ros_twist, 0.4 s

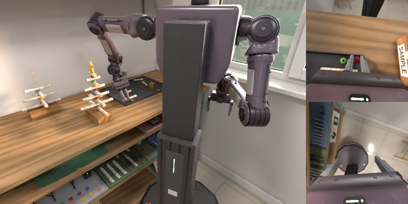R 308 -105 23, 0 0 -100, 0 -100 0, 110. L 192 469 43, -21 -53 -82, -93 37 0, 19. Base. Camera -751 -184 611, 80 39 -47, 43 -90 -1

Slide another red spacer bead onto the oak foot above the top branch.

right_twist: {linear: {x: 0.000, y: 0.000, z: 0.000}, angular: {x: 0.00, y: 0.00, z: 0.00}}
right_gripper: {position: 0.110}
left_twist: {linear: {x: -0.078, y: 0.128, z: 0.164}, angular: {x: -0.01, y: -0.01, z: -0.48}}
left_gripper: {position: 0.000}
cmd_vel: {linear: {x: 0.000, y: 0.000}, angular: {z: 0.000}}
